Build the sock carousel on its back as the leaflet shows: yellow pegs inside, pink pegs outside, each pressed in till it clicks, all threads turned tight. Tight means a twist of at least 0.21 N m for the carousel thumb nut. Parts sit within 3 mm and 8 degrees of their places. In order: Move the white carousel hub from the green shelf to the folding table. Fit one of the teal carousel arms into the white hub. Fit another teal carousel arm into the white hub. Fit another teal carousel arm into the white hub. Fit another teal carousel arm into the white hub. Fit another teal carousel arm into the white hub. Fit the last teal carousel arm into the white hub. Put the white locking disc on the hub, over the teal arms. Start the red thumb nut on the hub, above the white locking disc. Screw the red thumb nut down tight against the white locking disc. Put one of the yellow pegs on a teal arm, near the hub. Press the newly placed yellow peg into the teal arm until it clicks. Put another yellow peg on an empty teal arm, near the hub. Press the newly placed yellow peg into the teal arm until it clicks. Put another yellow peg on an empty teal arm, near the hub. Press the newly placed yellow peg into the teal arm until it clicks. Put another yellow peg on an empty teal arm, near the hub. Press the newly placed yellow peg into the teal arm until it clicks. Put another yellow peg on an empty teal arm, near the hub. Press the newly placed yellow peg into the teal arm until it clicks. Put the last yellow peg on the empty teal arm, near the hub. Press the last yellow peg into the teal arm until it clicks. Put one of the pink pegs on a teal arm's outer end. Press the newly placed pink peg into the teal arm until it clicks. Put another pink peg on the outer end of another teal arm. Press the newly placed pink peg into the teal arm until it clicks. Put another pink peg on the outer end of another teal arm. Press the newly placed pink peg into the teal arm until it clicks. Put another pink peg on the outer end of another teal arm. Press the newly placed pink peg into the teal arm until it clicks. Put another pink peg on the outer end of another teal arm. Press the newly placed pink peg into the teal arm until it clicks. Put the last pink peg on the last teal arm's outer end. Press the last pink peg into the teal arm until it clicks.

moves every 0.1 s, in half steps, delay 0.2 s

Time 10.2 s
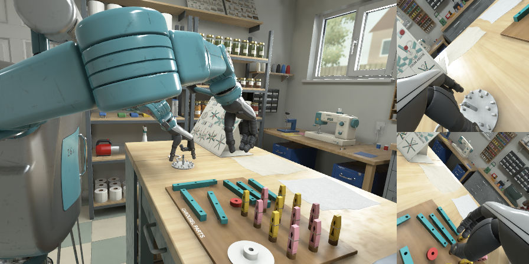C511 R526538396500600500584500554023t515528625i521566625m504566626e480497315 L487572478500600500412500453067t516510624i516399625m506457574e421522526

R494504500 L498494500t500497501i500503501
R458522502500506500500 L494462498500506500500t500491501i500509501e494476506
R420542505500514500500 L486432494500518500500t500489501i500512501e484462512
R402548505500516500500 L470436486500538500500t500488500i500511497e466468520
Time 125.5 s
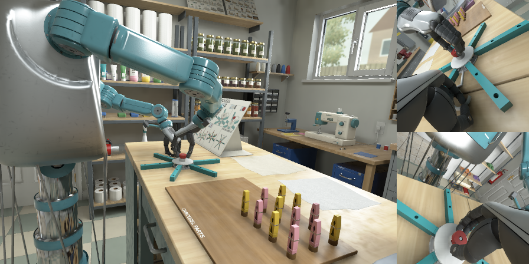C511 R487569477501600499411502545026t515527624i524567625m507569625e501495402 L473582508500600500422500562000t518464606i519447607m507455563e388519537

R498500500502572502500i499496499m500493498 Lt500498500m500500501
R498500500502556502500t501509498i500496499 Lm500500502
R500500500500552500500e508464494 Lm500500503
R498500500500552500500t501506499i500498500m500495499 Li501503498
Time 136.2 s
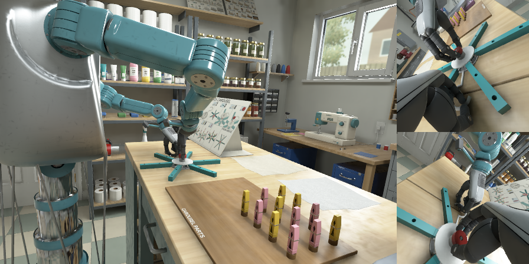C511 R486569477499600499497501600025t514527624i524567625m506568625e502493388 L473582507500600500422500562000t517465606i519447607m506455563e387519537

R502502500500568500500
R502502500500568498500
R502502500500566498500
R502502498500566500500t503507499i499496499
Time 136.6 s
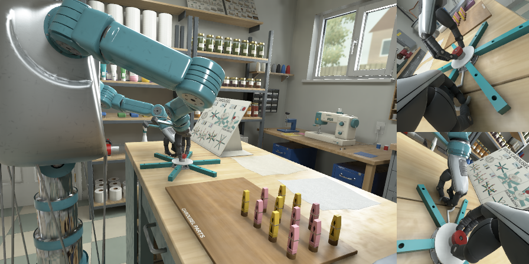C511 R486569477499600500544501590025t514527624i524567625m506568625e498504388 L473582507500600500422500562000t517465606i519447607m506455563e388519537

R502500498500566500500e482532540
R500500498498566500500
R500500500498566500500
R498500502500564500500
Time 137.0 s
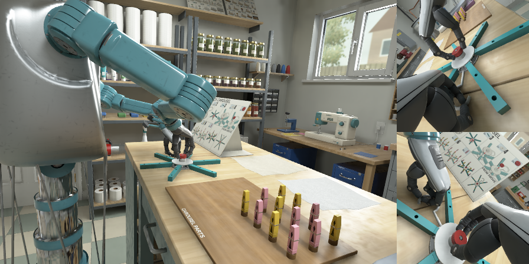C511 R486569477499600501581500558026t514527624i524567625m506568625e494511396 L473582507500600500422500562000t517464606i519447607m506455563e388519537

R500500502500564498500e474526552
R500498500498546498500
R500498500498520500500
Rt505509498i499495499
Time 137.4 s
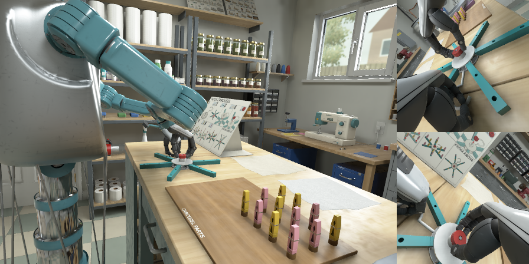C511 R486569477500600501599500515025t513527624i524567625m506567625e489517406 L473582508500600500422500562000t517464606i519447607m506455563e388519537

R500500500
Rt505508498i499496499m500498499
Rt502503500i499498500m500499500
Rt499500500i500501500m500501500
R502500502500468500500t500499500m500501500
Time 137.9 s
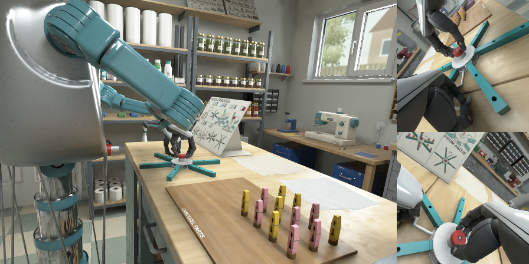C511 R486569477500600500599500511026t513526624i524567625m506567625e489517406 L473582508500600500422500562000t517464606i519447607m506455563e387519537

R500500502500422500500t500498500i500502500m500502500
R500500500500394500500t500498500i500502500m500503500e541448422
R500500500500386500500t500496500i500504500m500504500
R500498500502418502500t501495500i500504500m500504500
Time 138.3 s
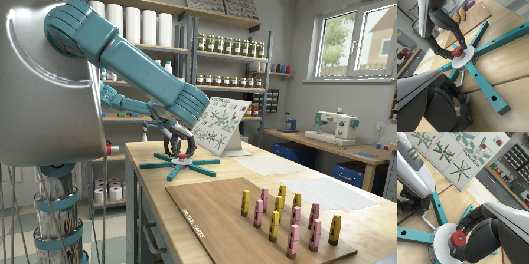C511 R486569477500600499583500555030t513524625i524569625m506569625e494511396 L473582508500600500422500562000t517464606i519447607m506455563e387519537

R500498500502464502500
R500500500t502498500i500502500
hold
Rm500501500
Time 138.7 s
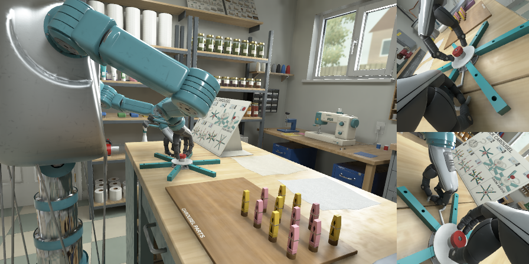C511 R486569477500600500557500582039t514520625i524573625m506573625e497505389 L473582508500600500422500562000t517464606i519447607m506455563e387519537

hold
R500500500t500505500i500497500m500497500
R498500500500498500500t500511500i500491500m500491500
Rt500511500i500489500m500489500
Rt500504499i500499500m500499500
Rt501510497i499499499m500497498
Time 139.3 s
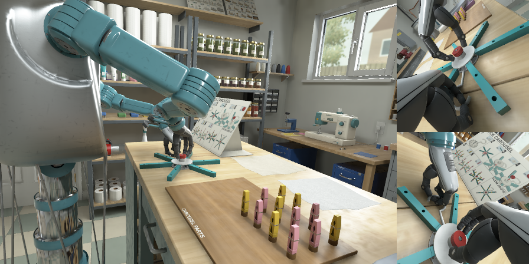C511 R486569477500600500557500582028t515526625i524568625m506569625e497505389 L473582508500600500422500562000t517464606i519447607m506455563e387519537

Rt502518494i499495498m499493496
R500500500500508500500t502520494i499492498m499491497
R500500502500526500500i499491498m499489497
R500498502500542500500e492518526
R500500500500548500500m500489496
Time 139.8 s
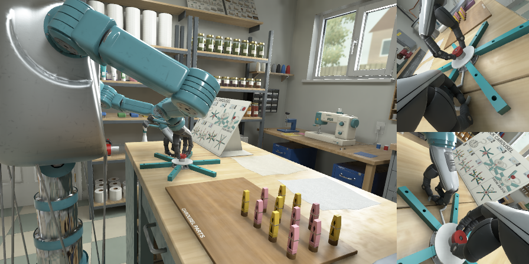C511 R486569477499600500561500579024t515529624i524567625m506569625e496507390 L473582508500600500422500562000t517464606i519447607m506455563e387519537

R500500500500550500500t505519494
R502500500500550500500
R502500500500548498500
R502500500498548498500e482518542
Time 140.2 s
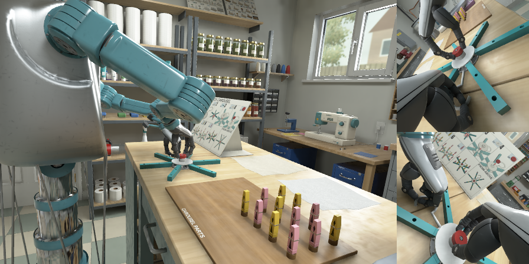C511 R486569477499600500584501554023t512529624i524565625m506568625e493512397 L473582508500600500422500562000t517464606i519447607m506455563e388519537

R502500500498550500500
R502498500500550500500t509519494
R500500500500544500500
R500500500498526500500
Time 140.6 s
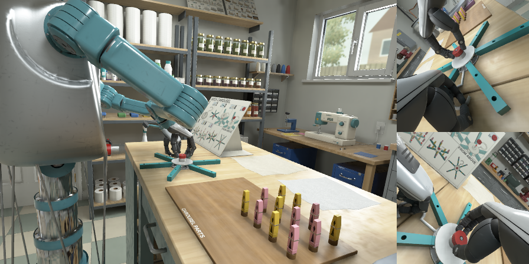C511 R486569477500600500598500520023t510529624i524565625m506568625e489517405 L474582507500600500422500562000t517464606i519447607m506455563e388519537

Rt512520494
hold
hold
R502498500500500500500t509513497i499496499m500493498 Lt502497499i501504498
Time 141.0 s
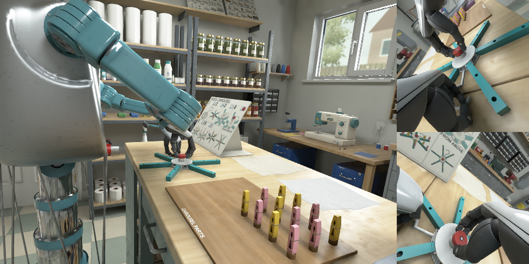C511 R486569477500600500600500505023t510528624i524565625m506568625e487518408 L474582508500600500422500562000t517464606i519447607m506455563e388519537

Rt502503500i500499500m500498500 Lt500499500i500501500
Rt500499500i500501500m500501500 Lt500501500i500499500
Rt500499500i500502500m500502500 L498494500t500502500i500498500
R500490500t501499500i500502500m500502500 L498462500t500503500i500498500
R502474496t501498500i500503500m500503500 L498424502t500503500i500497500
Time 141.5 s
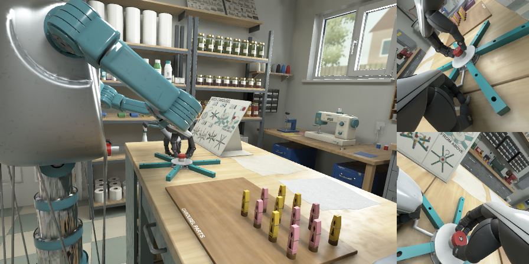C511 R486569477500600500600500505026t509526624i525566625m507569625e487518408 L473582508500600500422500562000t517464606i519446608m506455563e387519537

R512450482t502493500i499507500m500507500e522476484 L480408508500496500500t500504500i499493500m500501504
R526432462500496500500t503489500i499510500m500509500e534464462 L456410518500490502500t500502501m500501506
R542438434500492500500t504492500m500506500e537460426 L428422529500486502500m500500506
R549456420500492500500i500505500m500502500e531462406 L408432537500482500500m500500506
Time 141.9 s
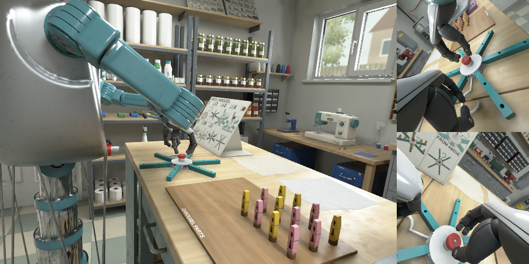C511 R488561475500600500600500506036t510522624i524571625m507575625e492513404 L470567509500600500420500560005t517468606i519441608m506456565e382513545

R534478446t502499500 L398440541500478500500m500500506
R512494482t502499500 L394442543498478502500
L394444545498478502500
R500500502 L402446541498480502500
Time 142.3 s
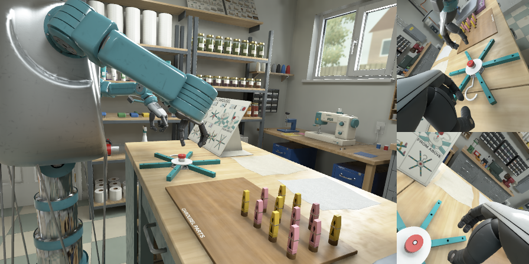C511 R496553462500600501600500510047t514516624i524578625m507579625e496508390 L451552517501600501412500548007t517469607i518438608m506457572e359505554

L438466522498488502500
L478488508
L500500502
hold
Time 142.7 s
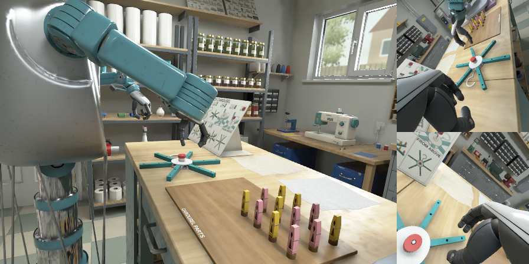C511 R496553462500600500600500510048t515515624i524578625m507578625e496508391 L434543523500600500407500538007t517469607i518438608m506457574e344498557

hold
Rt500497501i499505501m499495498
Rt500489502i497514502m498479487
Rt500480501i495519501m499468468
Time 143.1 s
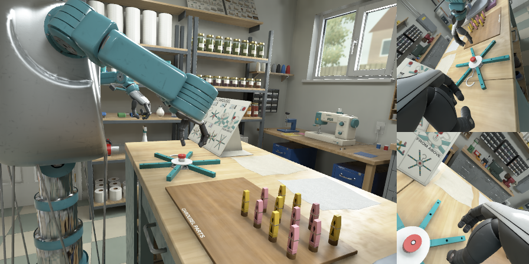C511 R496553462500600500600500510048t515515624i524578625m507578625e496508391 L434543523500600500407500538007t517469607i518438608m506456574e345498557

Rt500477498i494519498m500473458
Rt500483497i494514497m501486467
Rm501496480
Ri498504499
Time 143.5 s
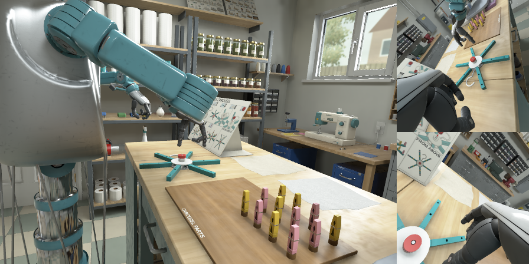C511 R496553462500600500600500510064t515494625i518599626m505545588e496508391 L434543523500600500407500538007t517469607i518438608m506456574e345498557

Rm500500496
R504500492500498500500t500502501i499498501
R520502456500494500500t500508501i499492501
R537504418500490502500t500511501i500489501
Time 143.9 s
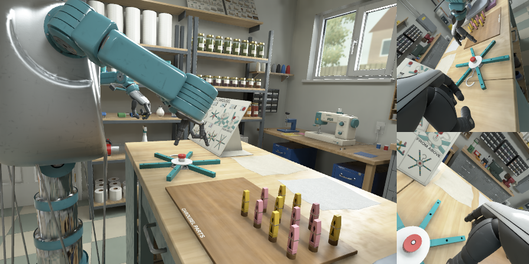C511 R496553462500600500600500510072t515488623i516606624m506543575e496508390 L434543523500600500407500538007t517469607i518438608m506456574e345498557

R545504396500488502500t500513501i500487501
R545504394500488502500i500487500e485442374
R545504398500490502500t500505499i500487500e477434380
R545504398500490502500t500503498i500488500e465432388
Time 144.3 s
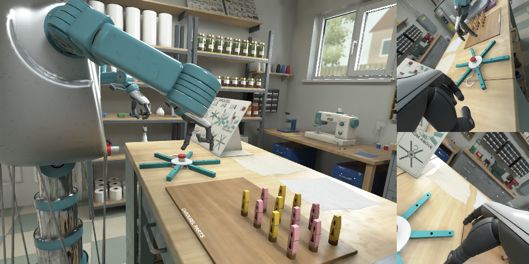C511 R504554444499600500598501517052t515501626i515592625m506543575e495499365 L434543523500600500407500538007t517469607i518438608m506456574e345498557

R545506396500488500500t500508499i500488500e455430398
R547504396500488500500t500511500i500488500
R547504396500488502500t500512500i500488500
R547504398500488502500t500511500i500495500
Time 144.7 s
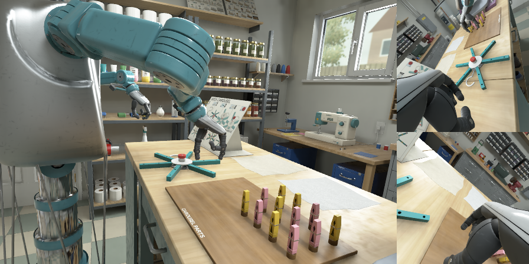C511 R514555422498600500597502526037t515508624i515576625m506543575e486484343 L434543523500600500407500538007t517469607i518438608m506456574e345498557

R547504398500490502500t500510500i500495500
R545504396500490502500t500510500
R545504396500488500500t500500499i500496500m500500499
R543504404500488500500t501505499i501491498m500500498
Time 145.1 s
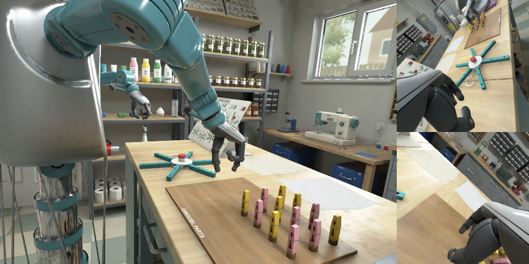C511 R524556400497600499594503534020t515521624i515568626m506543575e476471332 L434543523500600500407500538007t517469607i518438608m506456574e345498557

R528502442t500503500i499500500m501500500
R510500482t500505500i500496499m501500500
R502500498t499499501i499504501m500500501
Rt500501500
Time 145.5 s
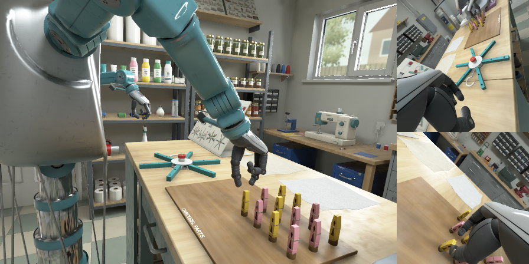C511 R531557384497600499592503540012t515526624i515563625m506543574e472465329 L434543523500600500407500538007t517469607i518438608m506456574e345498557

hold
hold
R500508502
R500516502
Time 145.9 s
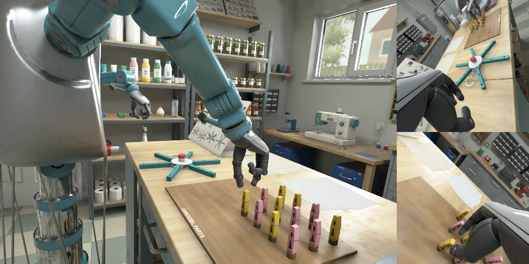C511 R531557383497600499592503539013t515527624i515565626m506543574e472465329 L434543523500600500407500538007t517469607i518438608m506456574e345498557

R500520500
R500522500
R500522500
R500520500
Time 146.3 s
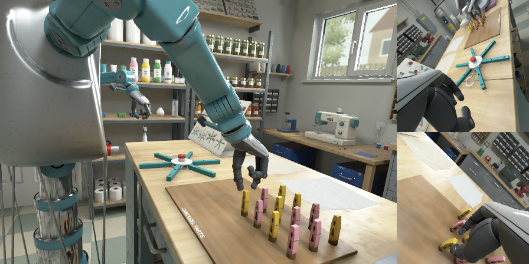C511 R531560384497600499592504539012t515527624i515566626m506543574e473468330 L434543523500600500407500538007t517469607i518438608m506456574e345498557

R498512500
hold
R500500500
hold
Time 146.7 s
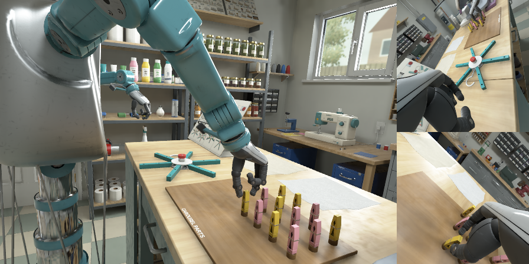C511 R531563384497600499592504540012t515527624i515566626m506543574e474469331 L434543523500600500407500538007t517469607i518438608m506456574e345498557

Rt500502500i500496500
Rt500504500i501494500
Rt500504500i501494500
R500500500500498500500t500504500i501494500
Rt500504500i501494500
